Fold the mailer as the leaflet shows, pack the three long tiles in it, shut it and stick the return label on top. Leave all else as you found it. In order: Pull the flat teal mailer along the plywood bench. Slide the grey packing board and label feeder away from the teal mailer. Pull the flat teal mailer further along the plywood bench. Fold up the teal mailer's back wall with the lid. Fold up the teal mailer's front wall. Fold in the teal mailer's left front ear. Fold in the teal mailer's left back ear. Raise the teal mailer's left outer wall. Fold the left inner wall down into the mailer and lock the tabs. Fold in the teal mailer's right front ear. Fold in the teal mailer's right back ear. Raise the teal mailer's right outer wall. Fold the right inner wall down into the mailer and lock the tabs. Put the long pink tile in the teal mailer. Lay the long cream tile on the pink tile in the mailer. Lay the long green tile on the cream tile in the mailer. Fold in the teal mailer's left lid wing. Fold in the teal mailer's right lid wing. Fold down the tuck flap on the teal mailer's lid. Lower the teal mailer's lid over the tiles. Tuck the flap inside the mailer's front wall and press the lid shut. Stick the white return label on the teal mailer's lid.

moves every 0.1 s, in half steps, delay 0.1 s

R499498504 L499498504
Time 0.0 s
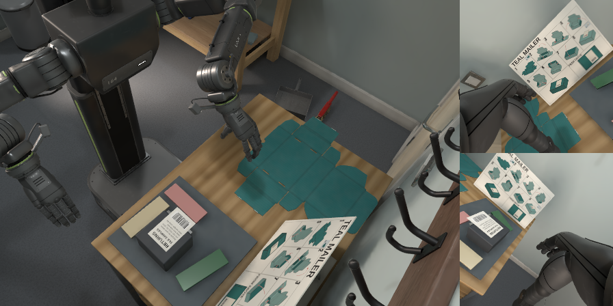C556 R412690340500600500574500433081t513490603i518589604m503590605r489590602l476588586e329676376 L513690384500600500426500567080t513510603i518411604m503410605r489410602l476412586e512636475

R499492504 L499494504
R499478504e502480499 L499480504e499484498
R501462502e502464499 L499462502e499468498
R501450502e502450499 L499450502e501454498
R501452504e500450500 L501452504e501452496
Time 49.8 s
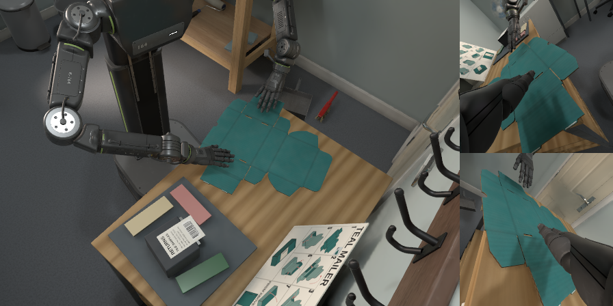C556 R495759414516599506594483531026t546587563i523621581m503631584r485622581l467601575e398693398 L550755491500600500543499590025t547413562i523379581m504371586r485378582l467399574e547677575

R499498502
L497498501
hold
hold
R497514501 L498514499
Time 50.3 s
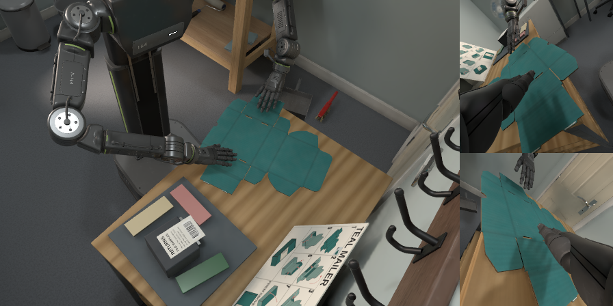C556 R496759414516598506593483532026t546587563i523621581m503631584r485622581l467601575e399694398 L550755491500600500543499590025t547413562i523379581m504371586r485378582l467399574e547677575

R496536500e510514506 L499536497499498502500
R496556500 L499554497
R496562500 L499562497
R498552499 L498550499
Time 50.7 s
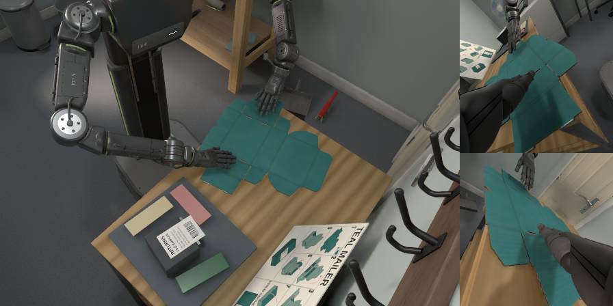C556 R496766414517598506593482532026t546587563i523621581m503631584r485622581l467601575e400696399 L551762491499600500542500591025t547413562i523379581m504371586r485378582l467399574e547682573

R497532501 L497532501
R488514505500502500500m500499501r500500499 L495514501499502497500
R472510511499506502500r500499501 L489510498501506498500
R456508520501512503500m501498503 L486506496503512499500r501501501
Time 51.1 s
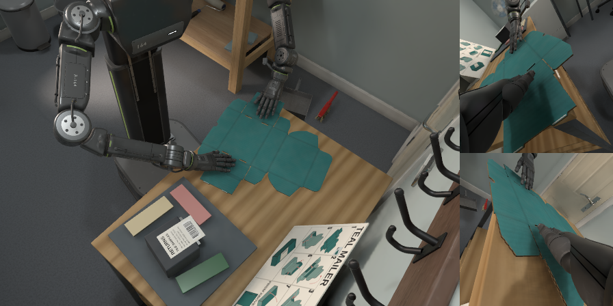C556 R495769414518598506593481531028t546587563i522622579m502632581r484623580l467601574e399698400 L550765491500600498543502590027t547413562i522379581m503368582r484377581l467399574e547684573

R439506529500516504500m502497504r501499501 L480506495505518499500i500501501
R426506535500518504500i501498503m502496505r501498502 L475504495505520499500
R422504537500518504500i501497503 L473504495505522499500m501504505r501502502
R425506537500518504500m502495506r501498501 L475504495504520498500
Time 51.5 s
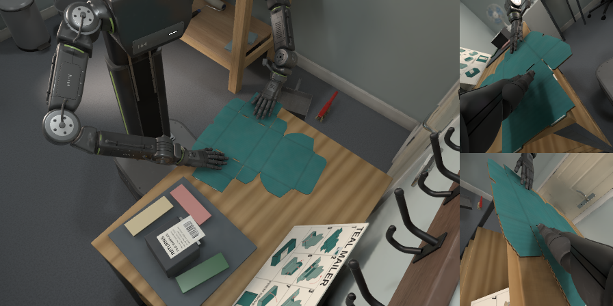C556 R486769418519598504596481522028t546587563i522623579m503632581r484623580l467601574e389700401 L547765490499600498550502586027t547413562i522379580m503368581r484377580l467399574e547686572

R434506533500516504500m502494506r502497502 L477504496504518498500i501502502m502505506r502502503
R449506523500512504500i501496504m502493507r502498501 L483504497504514498500m502505507
Ri501497504m502493507r502497502 L487504499505510499500i501502503m502506507
R482492508i500497504r501498500 L493490500m502507508r501502502
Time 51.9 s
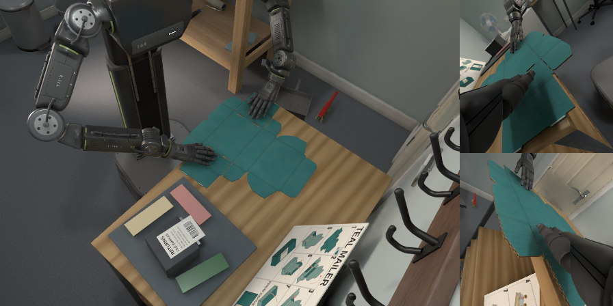C556 R478769423519598503597480515026t546587563i523621580m504631582r485623581l467601574e379703405 L545765489499600497557503582027t547413562i522379580m503368582r485377581l467399574e547687571

R491470504m501493507r501498501 L495468501r501501501
R486452515499498506500i499496504m501493508r501499498 L508450498503498499500i501503503m502508509r501501501
R477440535499494506500i499498502m500493507r500500499 L530442492495490501500i500501500
R464448560498490508500i500501499m499499502r499501500 L553454485487482506500i500499498m499500500r499500500
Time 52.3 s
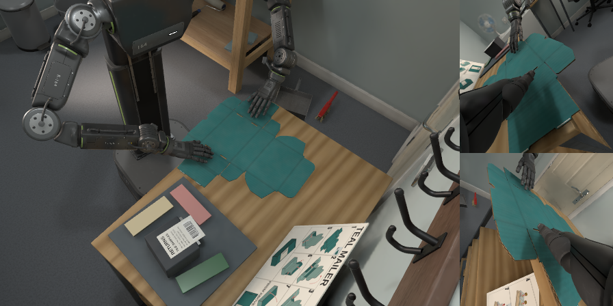C556 R476764424517599503597483516021t546587563i522618584m505624590r486621580l467602574e377701405 L546760488499600498556502583021t547413562i523382584m505376591r486379582l467398574e547684572

R454464582498486511500i500503497m499502498r499501500 L572478480481474509500m499496496r499500499
R447478594498484511500m499504497r499500502 L586500477478470510500m499495495
R444486599498482511500m499504497 L591512475475466511500l500501500e500530484
R446500596498484511500m500503497r500499501l500500499 L595520473475466511500
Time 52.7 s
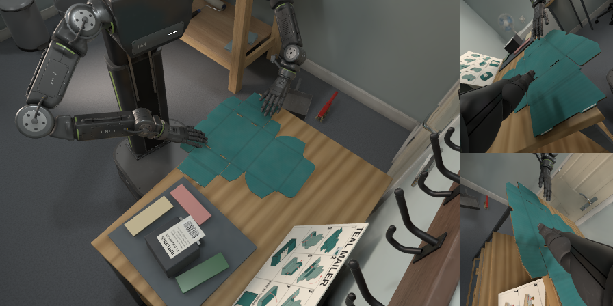C556 R468759437512599502597488523024t546587563i523620581m504628587r485623581l467602573e373700406 L558758484494599487543514589024t547413562i523380582m504371586r485379582l467399574e547686571

R451516587498484511500 L598524472473466510500
R462522568 L598534465477470507500l499497496
R476516541500492504500r500499500l500502497 L595548457484478504500
Rr500499500 L573548459491486504500
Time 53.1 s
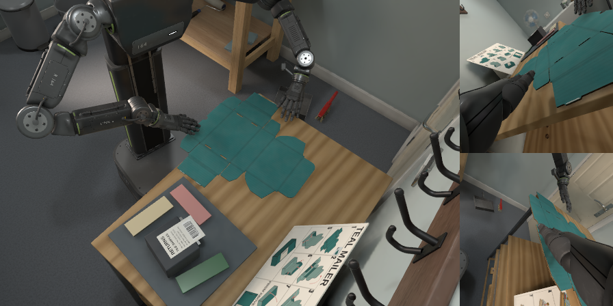C556 R462761449507600502595493530025t546587563i523621581m504629586r485619585l467600575e371703409 L573762479492596474528527592025t547413562i523380582m504371586r485379582l467400575e547695565

Rr500503496 L545534471
Rr500504495
R496500502
hold
